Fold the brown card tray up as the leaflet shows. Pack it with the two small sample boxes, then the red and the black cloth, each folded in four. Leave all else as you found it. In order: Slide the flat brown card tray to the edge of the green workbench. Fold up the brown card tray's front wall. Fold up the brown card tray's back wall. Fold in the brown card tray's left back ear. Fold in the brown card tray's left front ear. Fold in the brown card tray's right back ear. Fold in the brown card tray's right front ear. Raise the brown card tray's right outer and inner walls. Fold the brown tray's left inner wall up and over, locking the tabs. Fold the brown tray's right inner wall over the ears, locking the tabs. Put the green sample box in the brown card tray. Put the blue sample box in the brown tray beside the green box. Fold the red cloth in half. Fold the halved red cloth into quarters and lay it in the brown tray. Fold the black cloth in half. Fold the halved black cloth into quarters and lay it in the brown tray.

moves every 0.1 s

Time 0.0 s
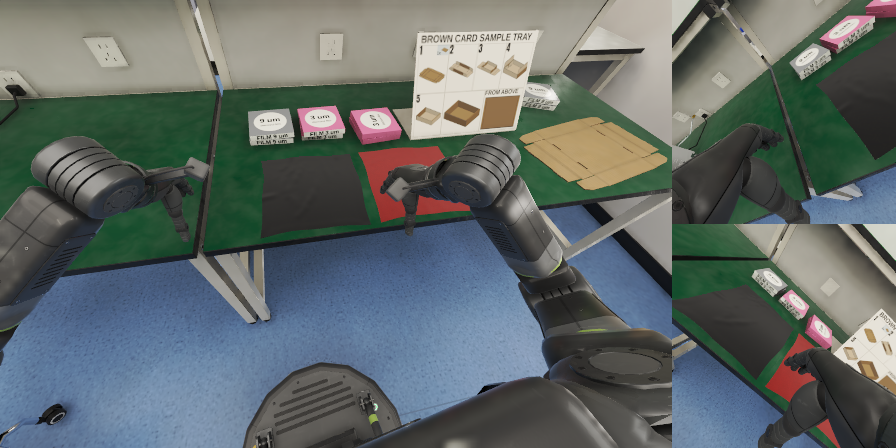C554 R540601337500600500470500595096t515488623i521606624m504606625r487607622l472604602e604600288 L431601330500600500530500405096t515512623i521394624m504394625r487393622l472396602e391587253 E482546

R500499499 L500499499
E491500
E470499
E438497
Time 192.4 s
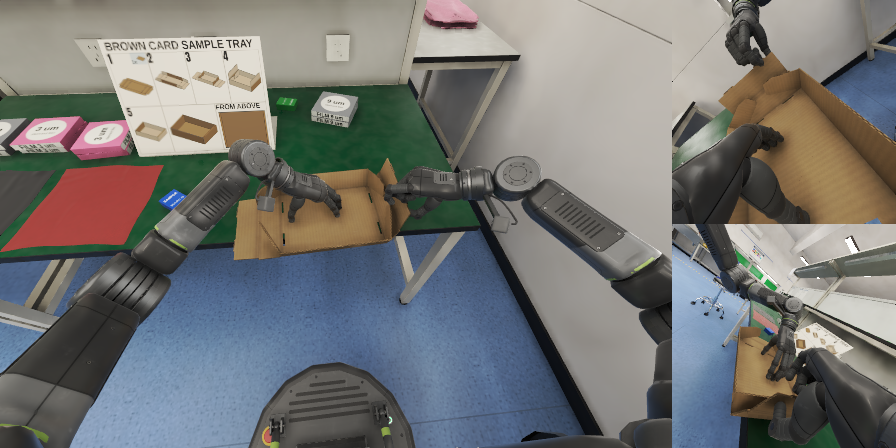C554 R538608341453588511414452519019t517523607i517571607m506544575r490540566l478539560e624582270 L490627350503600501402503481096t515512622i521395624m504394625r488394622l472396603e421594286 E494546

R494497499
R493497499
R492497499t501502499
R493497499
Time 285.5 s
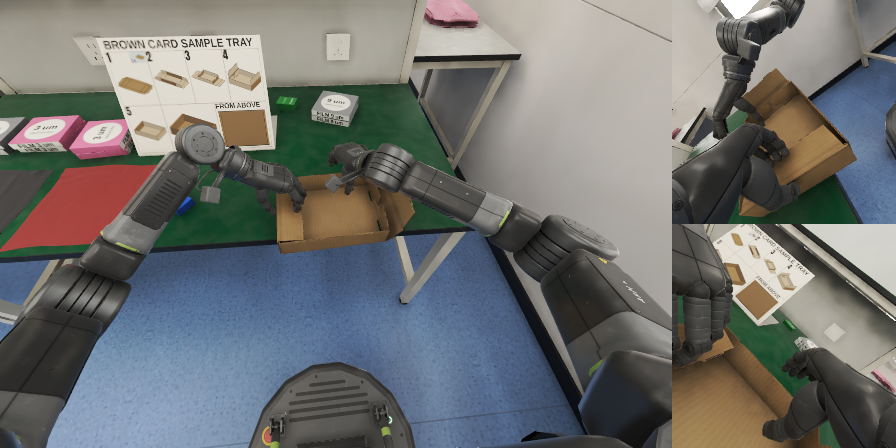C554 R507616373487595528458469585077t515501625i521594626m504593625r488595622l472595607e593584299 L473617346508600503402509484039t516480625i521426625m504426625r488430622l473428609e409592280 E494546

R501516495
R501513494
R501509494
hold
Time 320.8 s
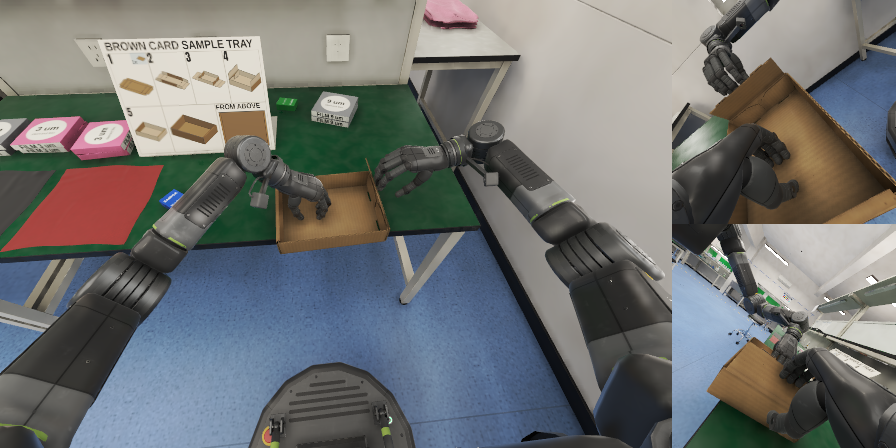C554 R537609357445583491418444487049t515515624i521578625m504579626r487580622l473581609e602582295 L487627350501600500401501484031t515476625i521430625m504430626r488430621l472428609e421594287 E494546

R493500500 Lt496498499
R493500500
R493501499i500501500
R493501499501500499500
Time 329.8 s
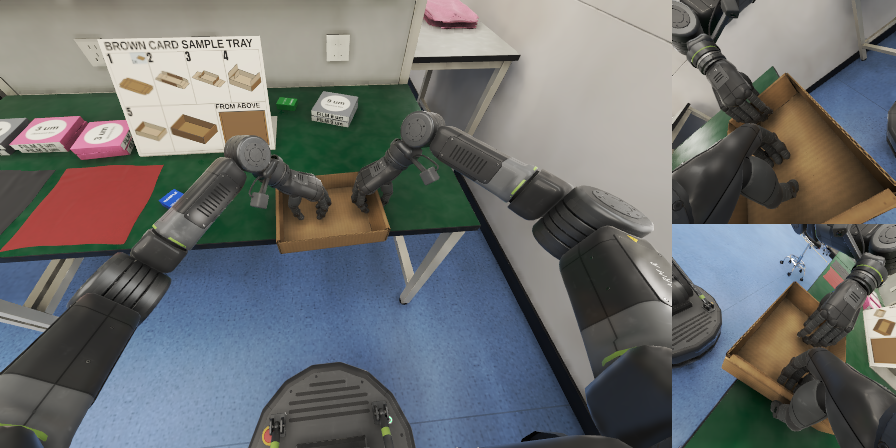C554 R529625356515599502402516485023t515529624i521566625m504567625r487564622l472565609e595572304 L487627350501600500401501484031t515476625i521430625m504430625r488430621l472428609e421594287 E494546

R498502500501500494500t501516495i500493498m501497499r500498499
Rt501513497i500496499r500498499
R499502500500500499500t501509498i500498500m500499500 Lt499501500
Rt500508498i500499500r501500500
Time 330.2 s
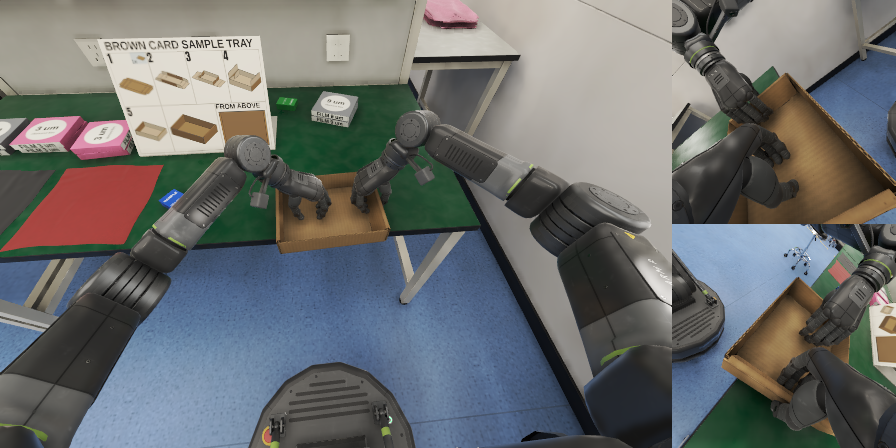C554 R528625356519598503403520485022t515529624i521566625m504567625r487564621l472565609e593572305 L487627350501600500401501484031t515476625i521430625m504430625r488430621l472428609e421594287 E494546

Rt500507498
Rt500506499i499500500m499500500
Rt500505499
Rt501512497i500497500m500498500
Rt502522492i500491497m501495498r500499500
Rt503532487i500486496m501493498r500497499
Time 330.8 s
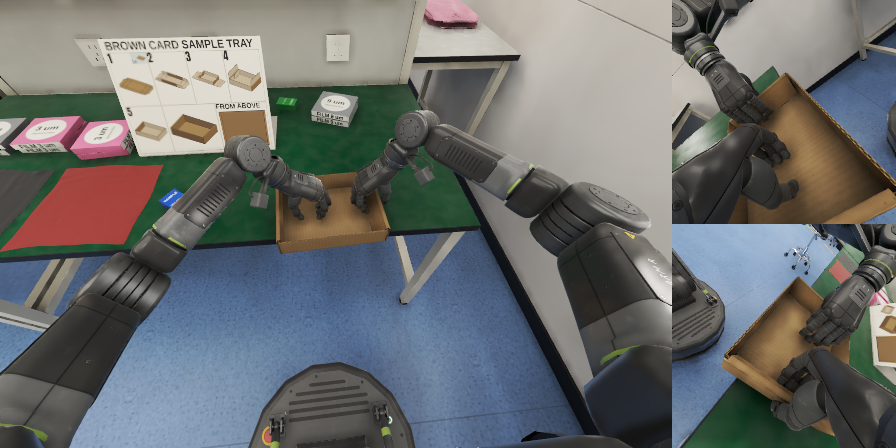C554 R528625356520598503403520485021t516530624i521565625m504567625r488564621l472565609e593571305 L487627350501600500401501484031t515476624i521430625m504430625r488430621l472428609e421594287 E494546

R499501500
Rt503531487i499486496m500491498l500499500
Rm500491497
hold
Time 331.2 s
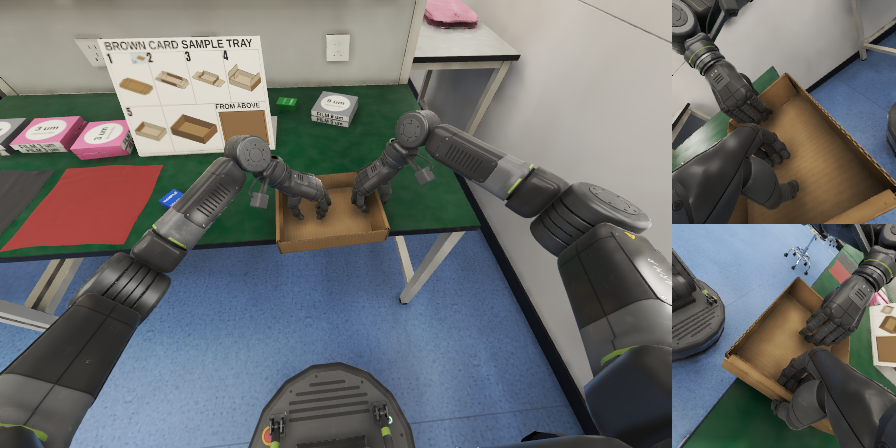C554 R529625356519598503403520485019t515531624i521565625m504566625r488563621l472564609e593571305 L487627350501600500401501484031t515476624i521430625m504430625r488430621l472428609e421594287 E494546

R500500500499500502500
R500499500499500504500
R500499500499500505500e505499498
R500498500499500504500 Lt499500501
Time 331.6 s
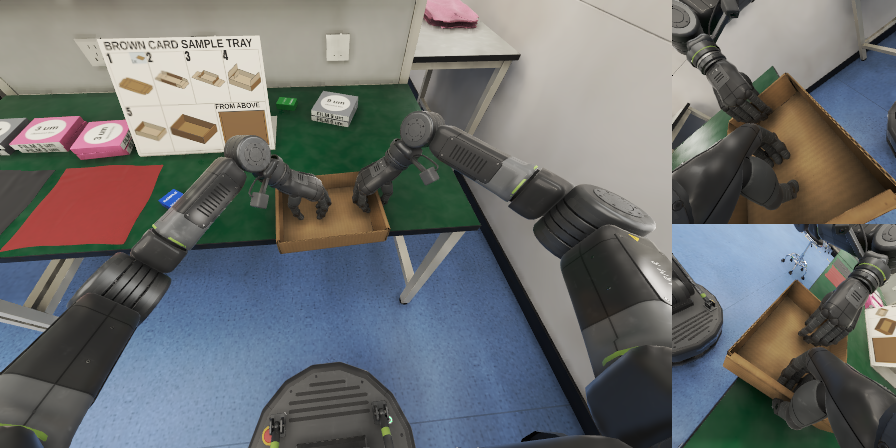C554 R529625356515599502402515484017t515533623i521565625m504565625r488563621l472564609e595572304 L487627350501600500401501484031t515477624i521430625m504430625r488430621l472428609e421594287 E494546

R500498500499500504500
R500497500499500505500
R500497500500501505500i500485495r500497499 Lt499499501
R500496500500501505500
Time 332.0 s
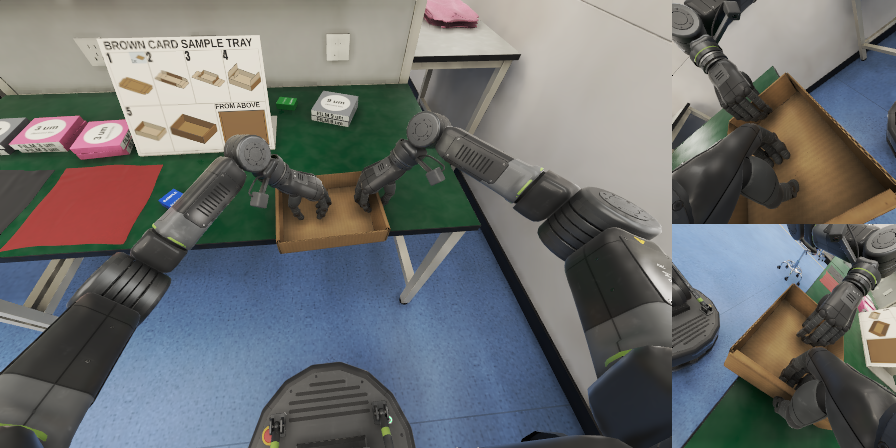C554 R530625356509600501402509485014t515535623i521564625m504565625r488564621l472564609e596572303 L487626350501600500401501484031t516476625i521430625m504430625r488430621l472428609e421594286 E494546

R500496500500500505500
R501495501499500505500t503525489r500496499
R501495501499500505500 Lt499500500
R501495500499500505500t503526489i499483495m500490497l500497500
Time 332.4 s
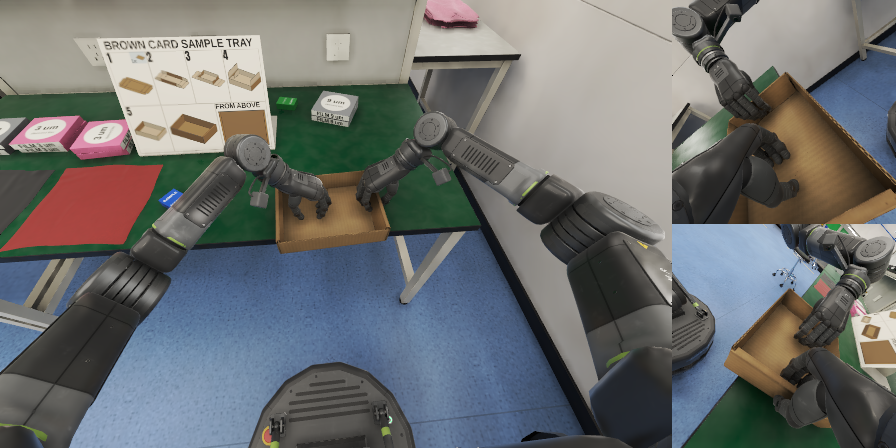C554 R530624356502600500401502484012t516537622i521564625m504564625r488564621l472564609e598573302 L487626350501600500401501484031t516476625i521430625m504430625r488430621l472428609e421594287 E494546

R501496500500500505500 Lt499500500
R501496500500500504500
R502496500499500504500
R501496500499500504500t503525488i499483493m501490496r500496499l500497500
